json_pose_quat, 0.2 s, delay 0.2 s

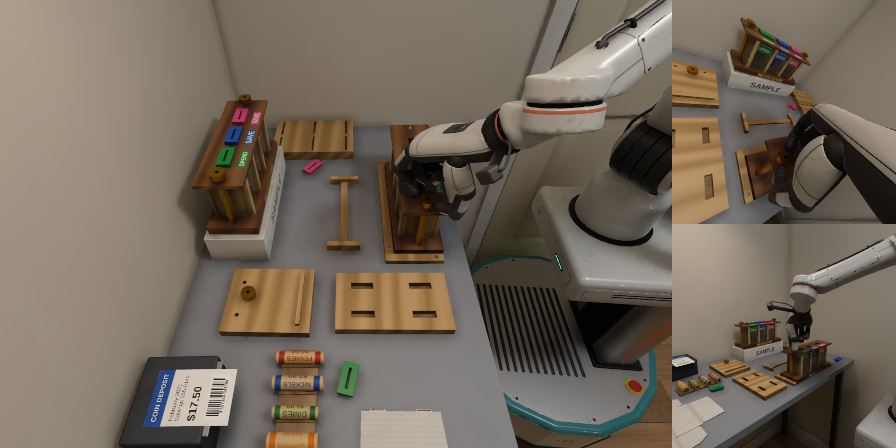R 503 135 132, 1 -3 -100, 76 -64 3, 21, tips 23 37 154, 24 96 157, 9 62 105, -14 57 94, -30 55 84. Base. Camera 609 644 620, 9 -67 -73, -99 -10 -3
{"arm": {"position": [0.503, 0.135, 0.132], "rotation": [0.017, 0.907, 0.421, -0.002], "gripper": 0.021, "thumb": [0.023, 0.037, 0.154], "index": [0.024, 0.096, 0.157], "middle": [0.009, 0.062, 0.105], "ring": [-0.014, 0.057, 0.094], "little": [-0.030, 0.055, 0.084]}, "base": [0.000, 0.000, 0.000]}

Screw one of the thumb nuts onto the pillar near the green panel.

{"arm": {"position": [0.505, 0.135, 0.133], "rotation": [0.013, 0.755, 0.656, 0.009], "index": [0.024, 0.095, 0.156], "ring": [-0.014, 0.057, 0.093], "little": [-0.030, 0.056, 0.084]}}
